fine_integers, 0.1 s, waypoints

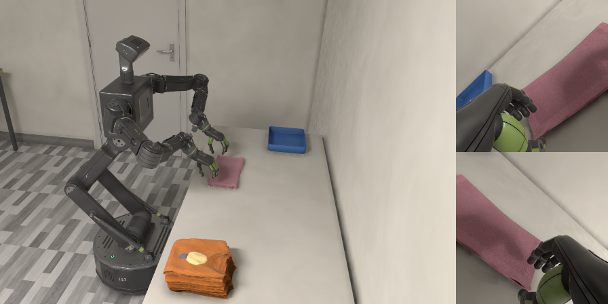R 452 -136 831, 13 0 -99, 99 4 13, 42, tips 14 19 124, 21 76 125, 4 76 125, -13 76 122, -28 78 109. L 461 105 830, 12 -1 -99, -99 10 -12, 43, tips 15 -18 124, 21 -76 125, 4 -76 125, -13 -76 121, -28 -78 109. Base. Camera 733 -1740 1827, -10 88 -47, 99 14 4
45215,-13587,83096,21118,21948,1345,4247,1438,1855,12417,2127,7604,12521,366,7601,12543,-1279,7633,12172,-2750,7828,10915,46105,10500,82982,-20500,22669,-1350,4275,1470,-1811,12424,2115,-7570,12494,354,-7603,12503,-1253,-7641,12133,-2779,-7836,10945,0,0,0

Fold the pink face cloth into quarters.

45164,-13957,84740,20470,22796,1192,4255,1451,1879,12419,2124,7612,12519,369,7609,12539,-1276,7642,12169,-2746,7848,10914,46020,10407,84615,-19854,23445,-1226,4257,1485,-1869,12426,2112,-7577,12492,358,-7611,12499,-1250,-7651,12130,-2772,-7857,10943,68,-4,0
